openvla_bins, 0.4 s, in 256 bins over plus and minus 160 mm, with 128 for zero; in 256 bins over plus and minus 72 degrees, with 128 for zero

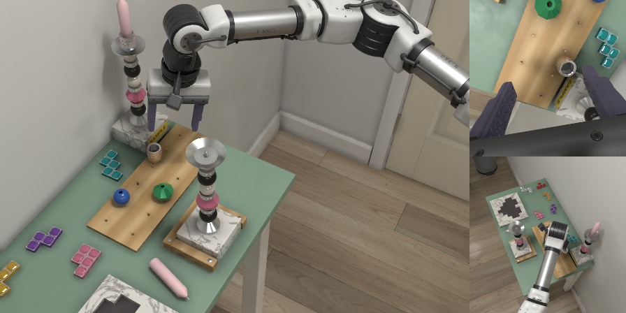R -120 -64 1171, -17 67 72, -97 2 -24, 74. Camera 977, 1 -66 -75

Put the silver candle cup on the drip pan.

99 144 169 142 115 100 171
